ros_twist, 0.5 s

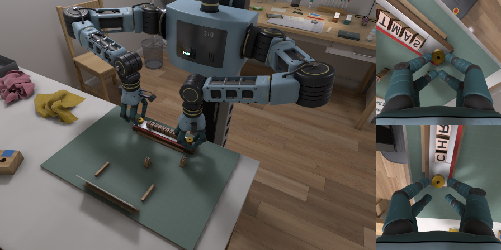R 363 -135 56, 0 0 -100, 100 10 0, 31, tips 19 -24 131, 19 24 131, -19 22 131, -19 -22 131. L 378 107 53, 0 0 -100, -59 81 0, 20, tips 19 18 131, 19 -18 131, -19 -9 127, -19 7 127. Base. Camera 915 352 659, -67 -32 -66, -46 89 4

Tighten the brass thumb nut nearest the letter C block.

right_twist: {linear: {x: 0.023, y: 0.031, z: 0.000}, angular: {x: 0.00, y: 0.01, z: 2.24}}
right_gripper: {position: 0.031}
right_thumb: {thumb_x: 0.000, thumb_y: 0.000, thumb_z: 0.000}
right_index: {index_x: 0.000, index_y: 0.000, index_z: 0.000}
right_middle: {middle_x: 0.000, middle_y: 0.000, middle_z: 0.000}
right_ring: {ring_x: 0.000, ring_y: -0.002, ring_z: 0.001}
left_twist: {linear: {x: -0.019, y: 0.017, z: 0.004}, angular: {x: 0.01, y: 0.01, z: 1.46}}
left_gripper: {position: 0.032}
left_thumb: {thumb_x: 0.000, thumb_y: 0.027, thumb_z: 0.005}
left_index: {index_x: 0.000, index_y: -0.035, index_z: 0.008}
left_middle: {middle_x: 0.000, middle_y: -0.016, middle_z: 0.003}
left_ring: {ring_x: 0.000, ring_y: 0.017, ring_z: 0.002}
cmd_vel: {linear: {x: 0.000, y: 0.000}, angular: {z: 0.000}}
